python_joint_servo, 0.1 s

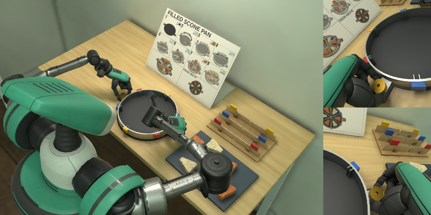R joints 98 29 -99 115 47 -91 128, 494 -22 888, 13 20 -97, 83 -56 0, 11, tips 15 29 124, 17 66 125, 6 44 66, -10 40 59, -21 40 54. L joints 26 69 -15 109 90 -65 -8, 479 281 888, -14 -20 -97, -84 54 1, 13, tips 17 -27 124, 15 -66 125, 6 -44 66, -10 -40 59, -21 -40 53. Torso joints 219. Base. Camera -170 -585 2002, 48 46 -75, 70 -71 1
right.servo_j([1.709, 0.509, -1.734, 2.012, 0.822, -1.590, 2.230])
right.gripper.move(0.011)
right.move_thumb(0.015, 0.029, 0.124)
right.move_index(0.017, 0.066, 0.125)
right.move_middle(0.006, 0.044, 0.066)
right.move_ring(-0.010, 0.040, 0.059)
right.move_little(-0.021, 0.040, 0.054)
left.servo_j([0.450, 1.196, -0.267, 1.895, 1.568, -1.129, -0.131])
left.gripper.move(0.013)
left.move_thumb(0.017, -0.027, 0.124)
left.move_index(0.015, -0.066, 0.125)
left.move_middle(0.006, -0.044, 0.066)
left.move_ring(-0.010, -0.040, 0.059)
left.move_little(-0.021, -0.040, 0.053)
torso.move(0.219)
base.move(0.000, 0.000, 0.000)

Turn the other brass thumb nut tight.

right.servo_j([1.716, 0.497, -1.736, 2.003, 0.840, -1.614, 2.250])
right.gripper.move(0.000)
right.move_thumb(0.019, 0.043, 0.120)
right.move_index(0.018, 0.052, 0.121)
right.move_middle(0.006, 0.044, 0.064)
right.move_ring(-0.010, 0.041, 0.057)
right.move_little(-0.021, 0.041, 0.052)
left.servo_j([0.466, 1.183, -0.272, 1.878, 1.587, -1.151, -0.179])
left.gripper.move(0.000)
left.move_thumb(0.015, -0.038, 0.121)
left.move_index(0.017, -0.056, 0.123)
left.move_middle(0.006, -0.044, 0.063)
left.move_ring(-0.010, -0.041, 0.057)
left.move_little(-0.021, -0.041, 0.051)
